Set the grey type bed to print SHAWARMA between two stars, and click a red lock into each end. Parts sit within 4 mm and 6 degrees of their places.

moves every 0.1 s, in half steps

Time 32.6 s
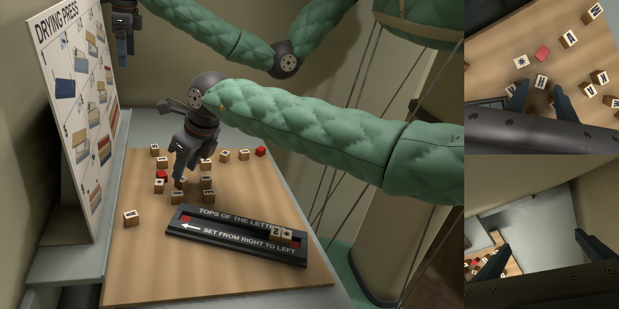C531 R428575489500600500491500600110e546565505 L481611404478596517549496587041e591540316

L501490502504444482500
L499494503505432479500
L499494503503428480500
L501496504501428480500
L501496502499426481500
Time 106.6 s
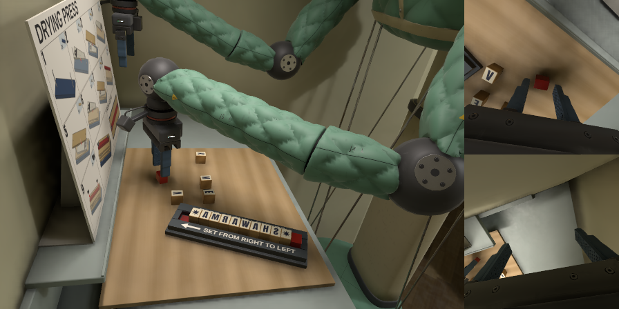C531 R428575489500600500491500600110e546565505 L467615410500600500448500585041e580565352

L503518501
L503510501500500500460
hold
hold
hold
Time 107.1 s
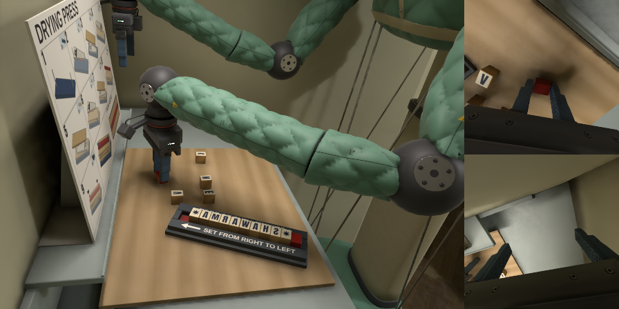C531 R429575489500600500491500600110e546565504 L468619410500600500448500585031e580565352

hold
hold
L501494502
L501480502e485492499
L503464501e483488494
L505444496500504500500
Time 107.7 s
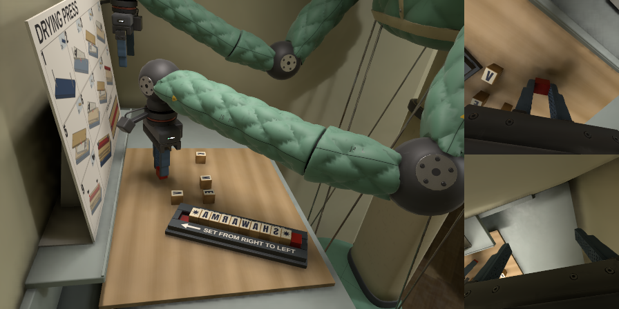C531 R428575489500600500491500600110e546565504 L468614410500600500448500586025e580564351

L508434488500508500500
L517444470500518500500
L527464452500532500500
L536482431500544500500
L544492418500552500500
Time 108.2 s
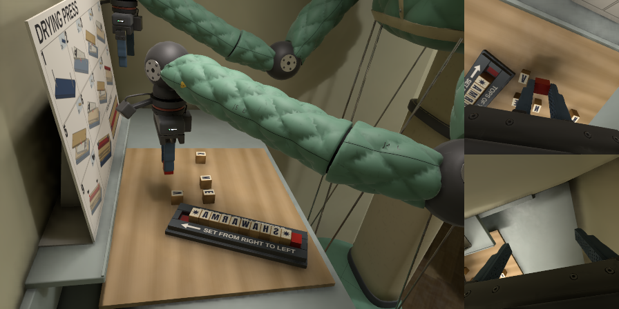C531 R429575489500600500491500600110e546565504 L474604396500600500474500597025e584557337

L546500412500556500500
L544506418500554500500
L537510428499546498500
L530510442499538498500
L520508463500526500500
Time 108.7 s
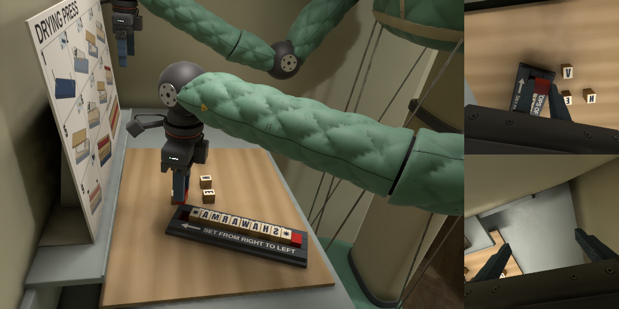C531 R429575489500600500491500600110e546565505 L484607377500600500517500598025e595545319

L513506478500514500500
L508502493498506501500
hold
L503496501
hold
L503498501
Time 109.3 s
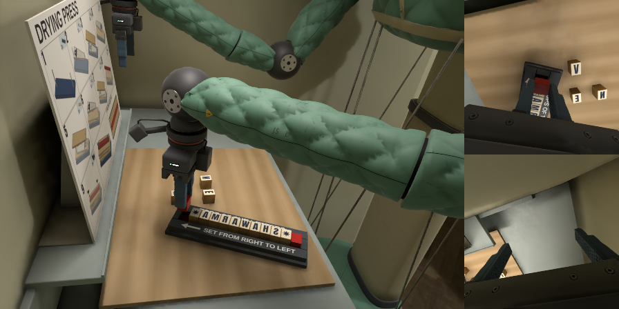C531 R429575489500600500491500600110e546565505 L485607374500600499522501598025e597543316

L503508503
L505518502
L505518502
L506512500
L506506500
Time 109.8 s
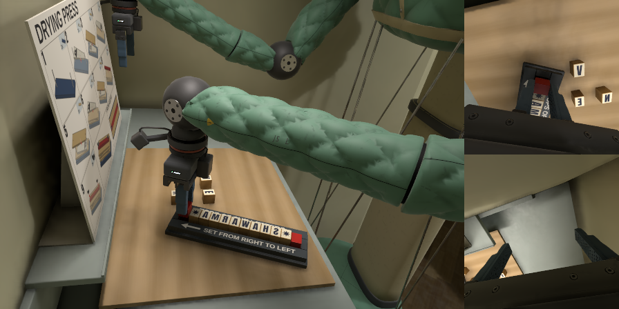C531 R429575489500600500491500600110e546565505 L486612374500600499521501598025e598544317

L506504500
L504506500
L503512501
L501518504
L501524502
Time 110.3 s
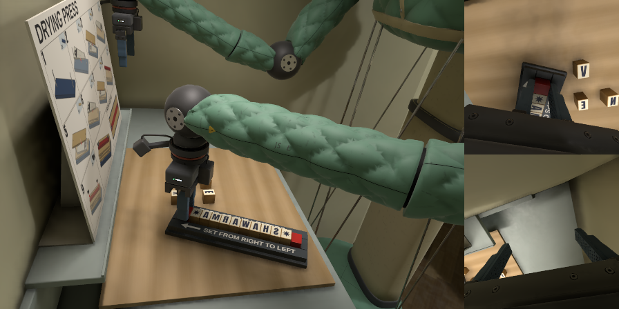C531 R429575489500600500491500600110e546565505 L486615374500600499521501598025e598545317

L501522502
L504530500
L506530500
hold
L506520500
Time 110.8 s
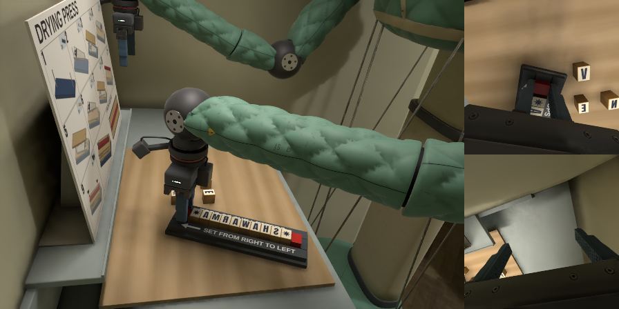C531 R429575489500600500491500600110e546565505 L486616374499600499521501598025e598545318

L506508500
L506498500
L506490500499500498500
L507488502
hold
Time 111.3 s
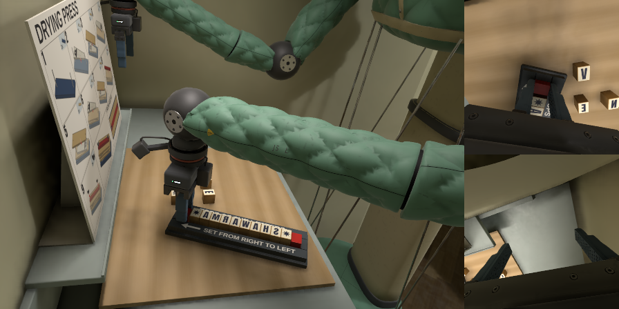C531 R428575489500600500491500600110e546565505 L486616374500600500521501598025e598545318

hold
hold
L506492500499502498516
L506494500
hold
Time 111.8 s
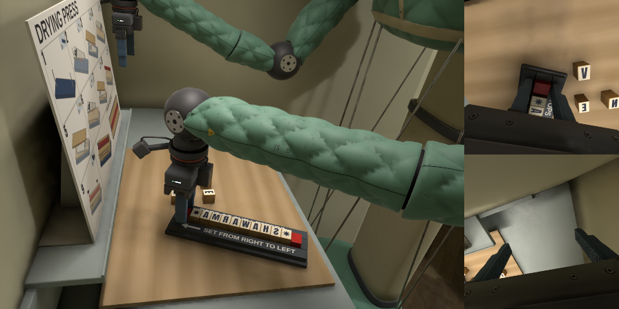C531 R429575489500600500491500600110e546565505 L486616374500600499522501598041e599545317

hold
L501488502
L499476503
L500462500
L500452496500500500540
